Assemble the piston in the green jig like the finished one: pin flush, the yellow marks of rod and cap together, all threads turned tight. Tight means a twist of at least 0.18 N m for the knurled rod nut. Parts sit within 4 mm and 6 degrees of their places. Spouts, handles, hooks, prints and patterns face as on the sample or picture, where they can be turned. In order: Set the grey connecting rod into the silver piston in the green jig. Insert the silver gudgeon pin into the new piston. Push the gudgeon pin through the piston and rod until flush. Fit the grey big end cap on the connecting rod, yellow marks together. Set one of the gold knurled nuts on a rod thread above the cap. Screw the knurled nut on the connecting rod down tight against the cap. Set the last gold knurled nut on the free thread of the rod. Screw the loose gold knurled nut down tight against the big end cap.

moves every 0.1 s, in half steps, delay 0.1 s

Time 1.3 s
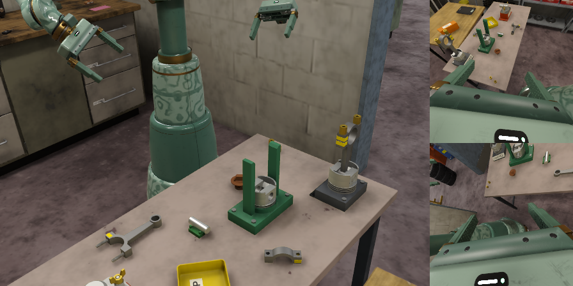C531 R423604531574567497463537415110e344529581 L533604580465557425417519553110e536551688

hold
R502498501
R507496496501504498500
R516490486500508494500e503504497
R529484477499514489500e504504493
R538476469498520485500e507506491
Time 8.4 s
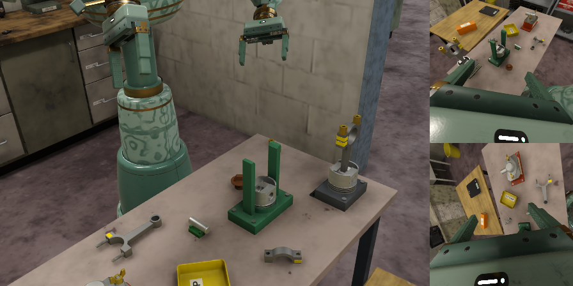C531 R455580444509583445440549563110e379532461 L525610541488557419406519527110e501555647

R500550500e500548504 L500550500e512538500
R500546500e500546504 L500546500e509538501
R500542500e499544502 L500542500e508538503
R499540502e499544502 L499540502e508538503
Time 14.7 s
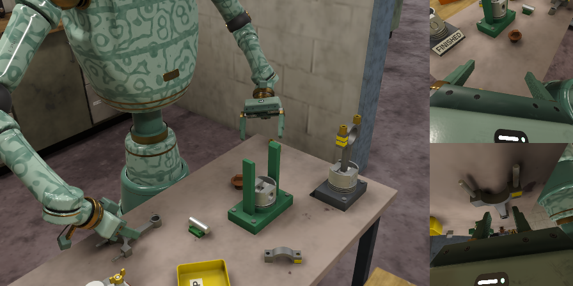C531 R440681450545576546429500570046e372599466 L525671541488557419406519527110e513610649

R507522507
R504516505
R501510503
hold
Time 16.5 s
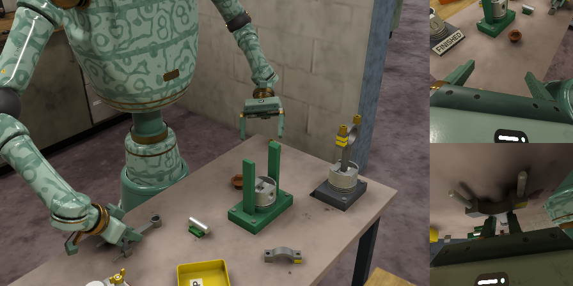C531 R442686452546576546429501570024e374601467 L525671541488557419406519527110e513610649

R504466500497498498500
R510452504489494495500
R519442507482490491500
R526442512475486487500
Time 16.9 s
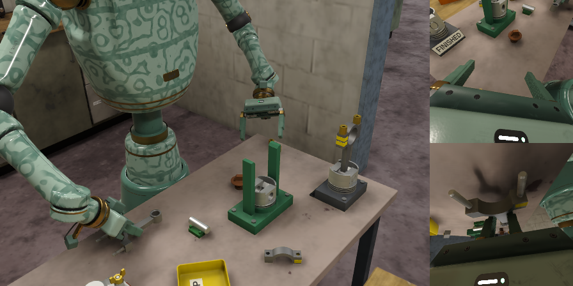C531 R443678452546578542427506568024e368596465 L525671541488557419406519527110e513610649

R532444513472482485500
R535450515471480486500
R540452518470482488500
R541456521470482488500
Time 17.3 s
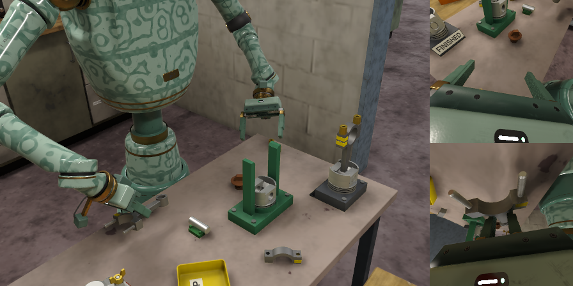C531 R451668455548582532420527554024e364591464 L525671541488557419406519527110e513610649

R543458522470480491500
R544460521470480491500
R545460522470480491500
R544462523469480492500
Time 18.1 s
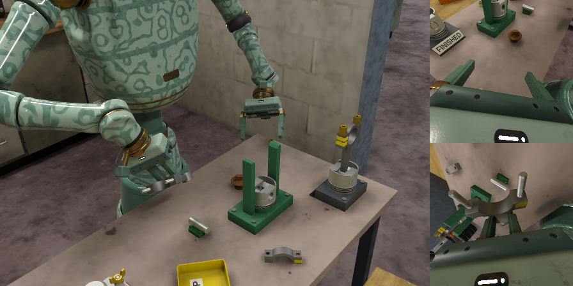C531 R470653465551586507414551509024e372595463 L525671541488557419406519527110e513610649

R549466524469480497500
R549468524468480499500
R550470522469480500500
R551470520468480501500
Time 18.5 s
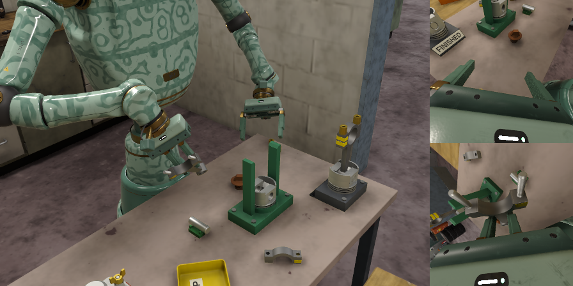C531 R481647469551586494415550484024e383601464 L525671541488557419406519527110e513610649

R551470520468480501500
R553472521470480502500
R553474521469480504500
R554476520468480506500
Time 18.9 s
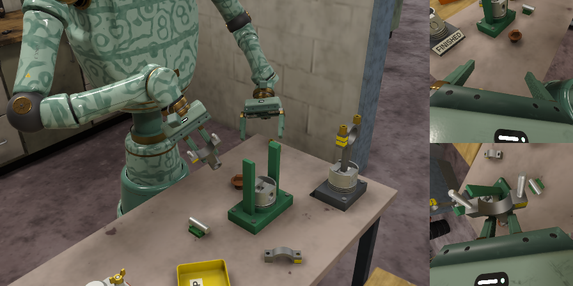C531 R493641473551584482418541461024e397605465 L525671541488557419406519527110e513610649

R556476516468480506500
R557478515470482507500
R556482512469482509500
R556486509469480509500
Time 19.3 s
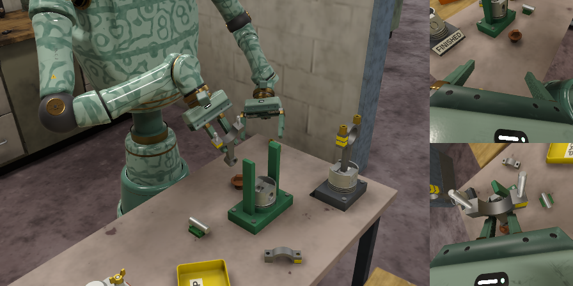C531 R505638477549582470423525442024e414606468 L525671541488557419406519527110e513610649

R557492503470482510500
R556498497472484511500
R551504490476486508500
R542514482486492503500
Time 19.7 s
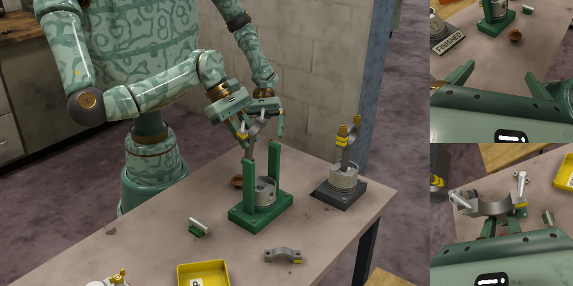C531 R518637477547578458430504429024e427603471 L525671541488557419406519527110e513610649

R530520479494496501500
R519516481
R510510488
R504504493
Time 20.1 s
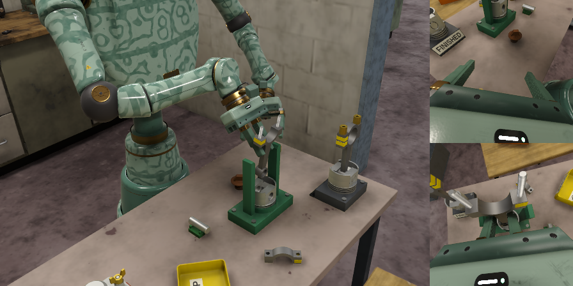C531 R524642472547577456432500427024e431602471 L525671541488557419406519527110e513610649

hold
hold
R499496502
hold
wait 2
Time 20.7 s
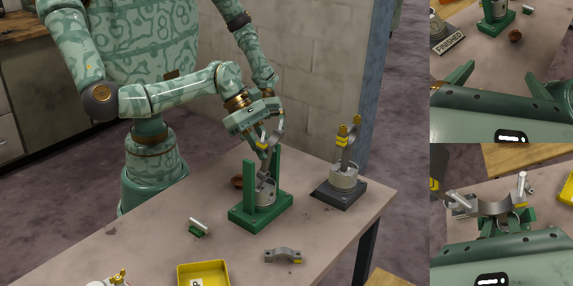C531 R525642472547577457432500427024e431602471 L525671541488557419406519527110e513610649

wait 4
R497494501498500499500
hold
hold
hold
R497498501498500499490
R494502498
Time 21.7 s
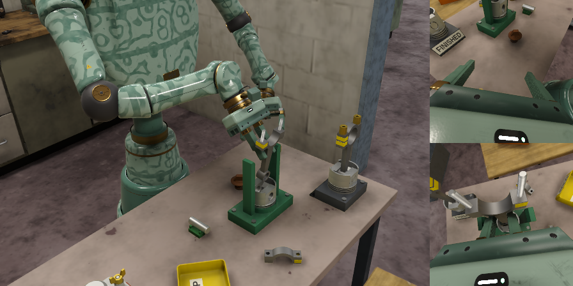C531 R525642472547576456432500427024e431602471 L525671541488557419406519527110e513610649

R490508496
R492512495
R493512496
R497508498499502497500
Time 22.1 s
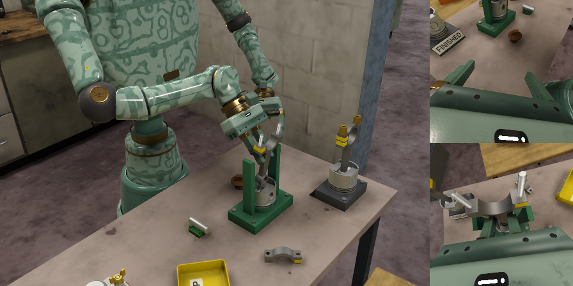C531 R523646471547576456432500427024e429602471 L525671541488557419406519527110e513610649

R501504498
R503500499498500499500
R500498500497498498500
R497498501496500495500
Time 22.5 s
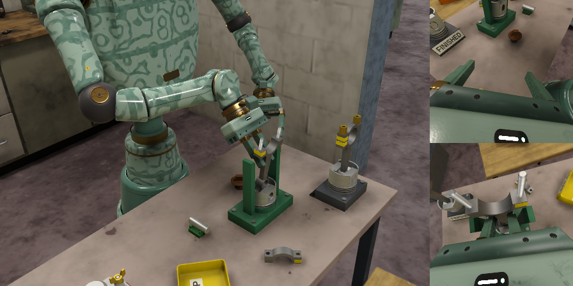C531 R524647470548575455432500427024e429603471 L525671541488557419406519527110e513610649

R495500504493500493500
R492502509490500489500
R491504511490500489500
R490502508492500490500
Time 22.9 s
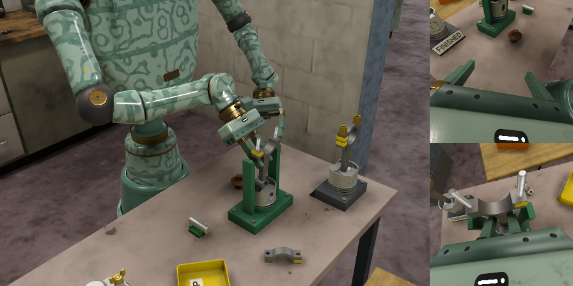C531 R523648471553569451432500427024e427605472 L525671541488557419406519527110e513610649

R494500506494500494500
R495498504495500497500
hold
hold
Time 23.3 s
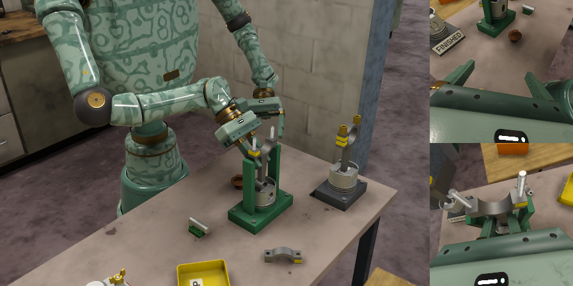C531 R522649472555566448432499427024e426606472 L525671541488557419406519527110e513610649

hold
R498498503499500497500
R495502504498500496500
R495508504496500495500
R495512504
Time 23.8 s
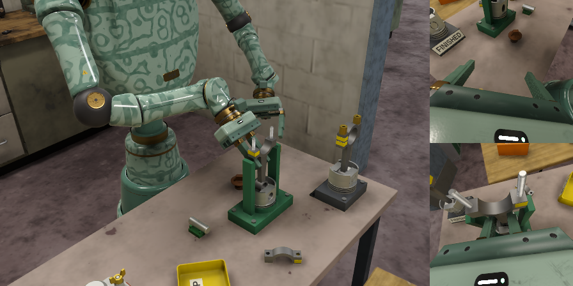C531 R522650472556565448432500427024e425607473 L525671541488557419406519527110e513610649

R498516503
R498516503498500499500
R497512501
R497504501
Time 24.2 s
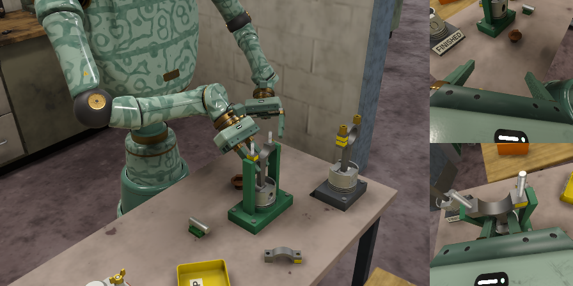C531 R521654473556563447432500427024e425608474 L525671541488557419406519527110e513610649

R497500501
hold
hold
hold
R498498499500500500515
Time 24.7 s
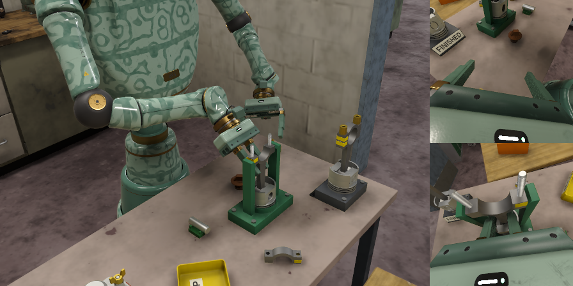C531 R521655473556563447432500427024e425608474 L525671541488557419406519527110e513610649

hold
hold
hold
R497498505
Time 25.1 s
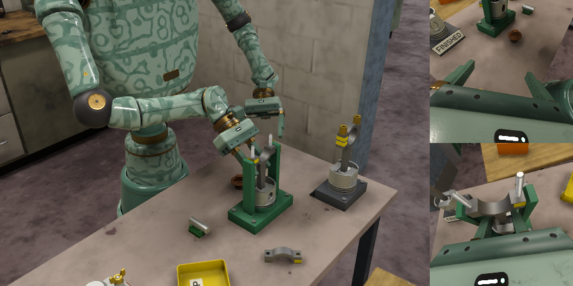C531 R521654472556563447432500427039e425608474 L525671541488557419406519527110e513610649

R492492509
R481482519
R466472531501500498500
R451472540
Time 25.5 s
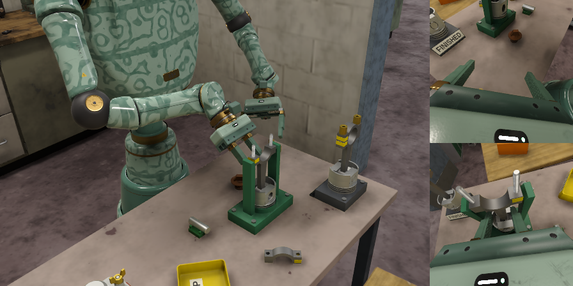C531 R518652475556563447432500427039e423608474 L525671541488557419406519527110e513610649

R438476546
R427490530
R420508499498502499500
R414522472497502498500
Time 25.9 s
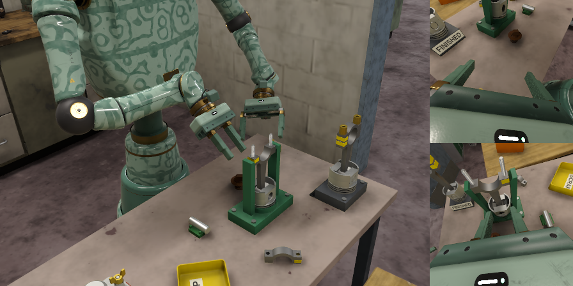C531 R502649482557563447432500427039e409612474 L525671541488557419406519527110e513610649

R412530459498500496500
R413534454498500496500
R417538452496500495500
R426548453495500497500
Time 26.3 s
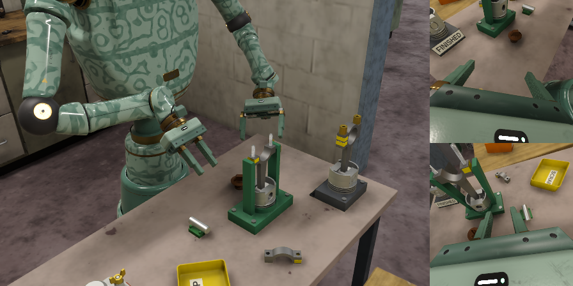C531 R484656472559560445432501427039e391606467 L525671541488557419406519527110e513610649

R436560452497500498500
R453566458497500498500e474486493
R476562471
R491552480
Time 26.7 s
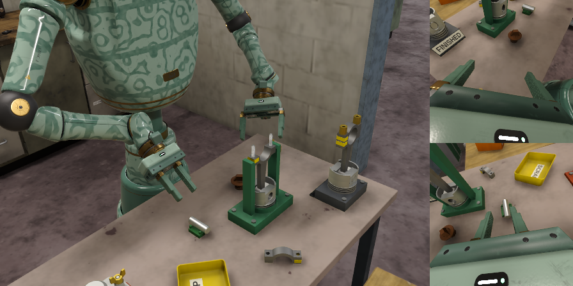C531 R474669464560557444432500427039e384603465 L525671541488557419406519527110e513610649

R502538489
R503524495
R504514498
hold
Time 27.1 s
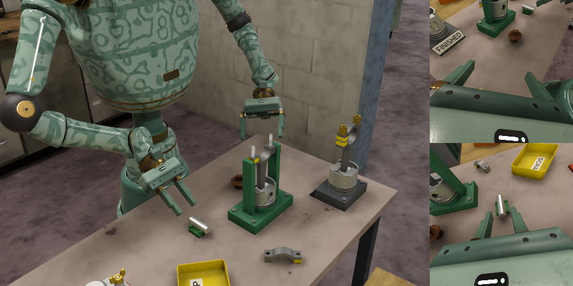C531 R474675462560557444432500427039e386605467 L525671541488557419406519527110e513610649

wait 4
R500500500
hold
hold
hold
R505510496
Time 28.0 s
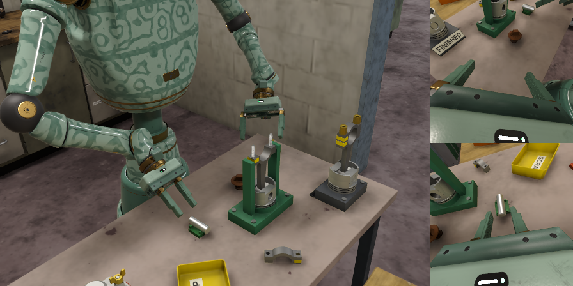C531 R474676462560557444432500427039e386605467 L525671541488557419406519527110e513610649

R511520493501502498500
R515526491
R514526490500500500500
R510520492
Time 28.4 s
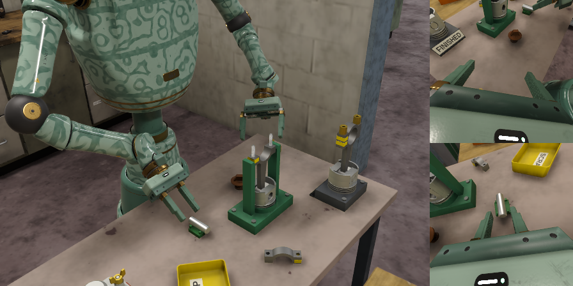C531 R477680460560557444431501428039e390608468 L525671541488557419406519527110e513610649

R506514494
hold
hold
hold
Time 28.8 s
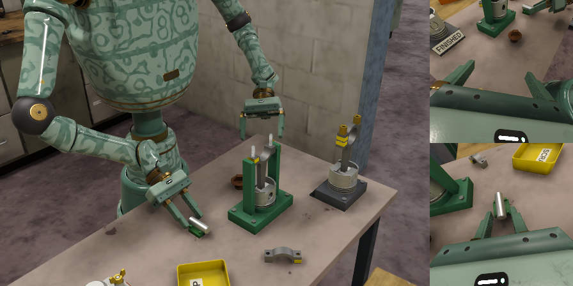C531 R478683459560557444431501427039e391608469 L525671541488557419406519527110e513610649

R500500500500500500462
hold
hold
R501498503
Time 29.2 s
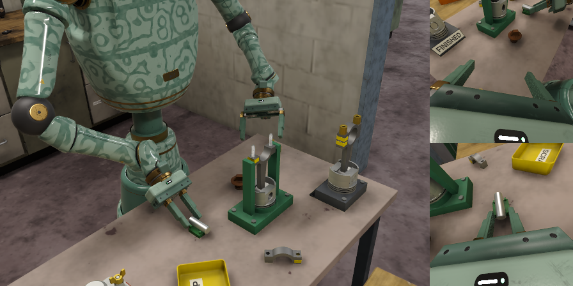C531 R478683459560557444431500427031e391608469 L525671541488557419406519527110e513610649

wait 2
R501492503
R502478504
R508458521
R518432549
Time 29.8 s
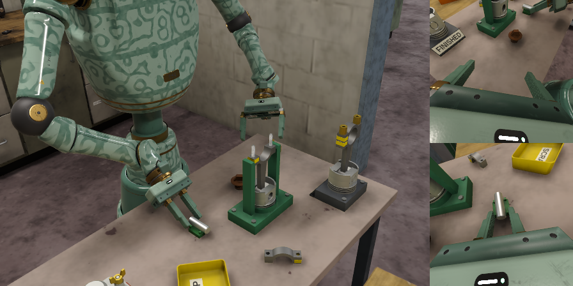C531 R478683459558560445431500427032e391608468 L525672540488557419406519527110e513610649

R532414584
R496494507498500499500
hold
hold
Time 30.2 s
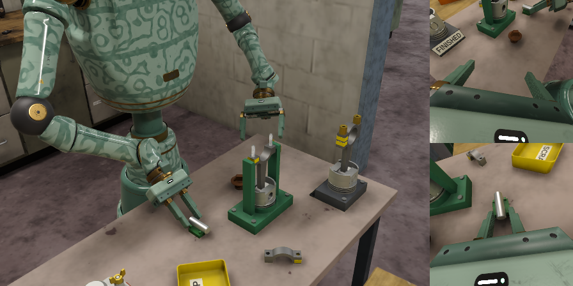C531 R478683459557561445431500428031e391607468 L525671541488557419406519527110e513610649

hold
hold
hold
R497496505
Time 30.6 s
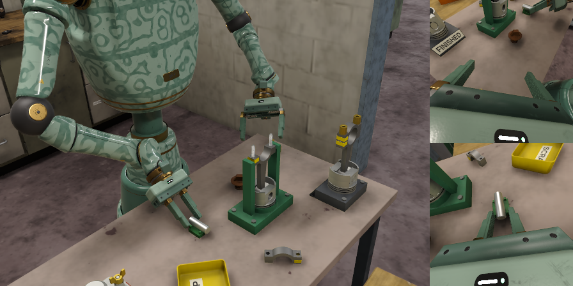C531 R478683459557561445431500428031e391608468 L525671541488557419406519527110e513610649

hold
R496498502
R497498501
R498498499498500499510
R498498499498500499506
hold
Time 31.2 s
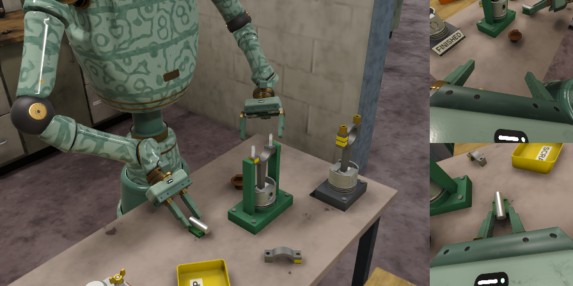C531 R478683459558560445431500428041e391608468 L525671541488557419406519527110e513610649

R497498501499500497500
R498496503496500495500
R498496503496500495500
hold
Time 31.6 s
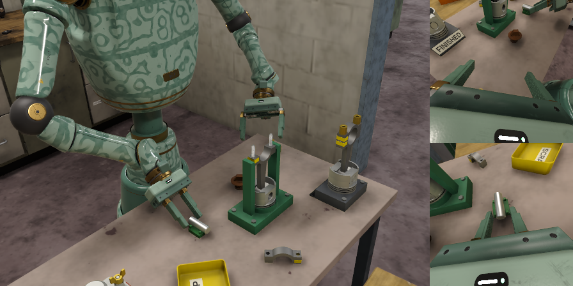C531 R477682459559558444431500428037e390608469 L525671541488557419406519527110e513610649

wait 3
R500500500
R501500498
R501500498
hold
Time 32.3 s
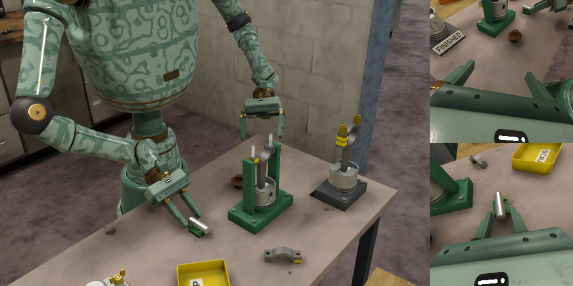C531 R477682459560557444431500428037e390608469 L525671541488557419406519527110e513610649

hold
R500498500500500500463
hold
hold
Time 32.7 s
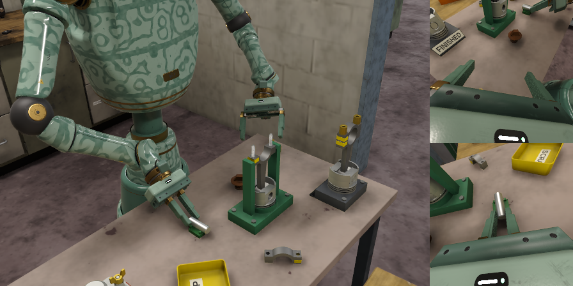C531 R477682459560557444431500428019e390608469 L525671541488557419406519527110e513610649

hold
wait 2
R499486502
R502470508
R511454531
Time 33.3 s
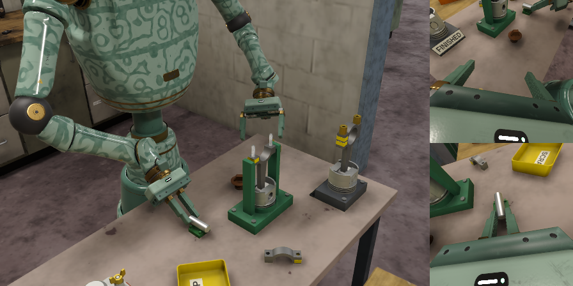C531 R478679460560557444431500427019e389607468 L525671541488557419406519527110e513610649

R522446559
R533454580498498499500
R538468590
R548480592e547542546
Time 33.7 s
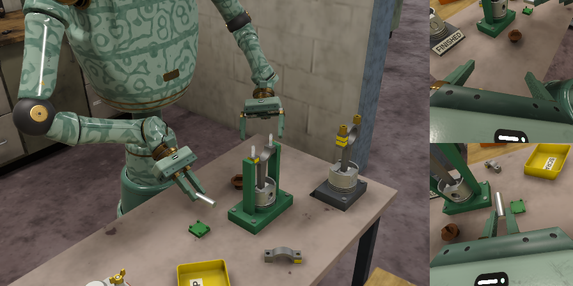C531 R484670475560557444432500427019e392612473 L525671541488557419406519527110e513610649

R556492587e558540551
R570500573
R572504550
R562504518
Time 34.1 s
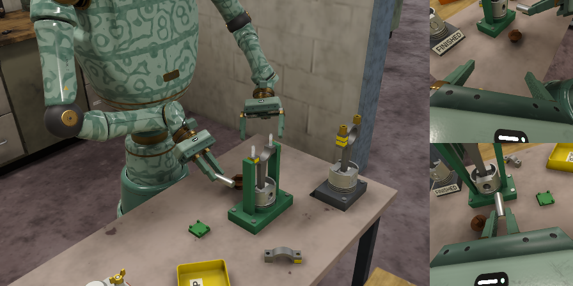C531 R498670491560557444432500427019e406619484 L525671541488557419406519527110e513610649

R544504490
R522504483501498498500
R509500489
hold
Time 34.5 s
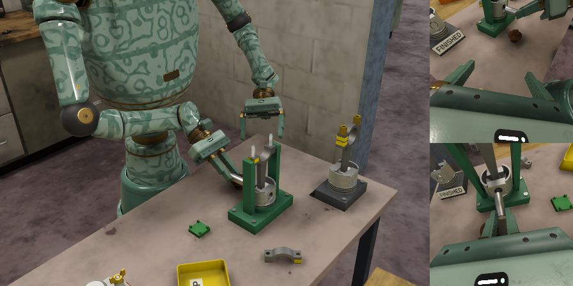C531 R504671489561557444432501427019e411619484 L525671541488557419406519527110e513610649

R501498498
hold
hold
hold
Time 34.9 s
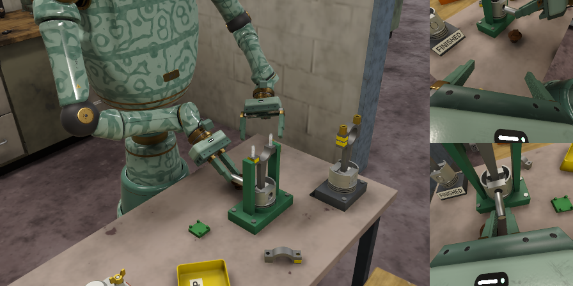C531 R505671488561557444432500427019e411619484 L525671541488557419406519527110e513610649

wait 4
R502500497500504500500
R507500493500508500500
R507498493
R507498493500502500500
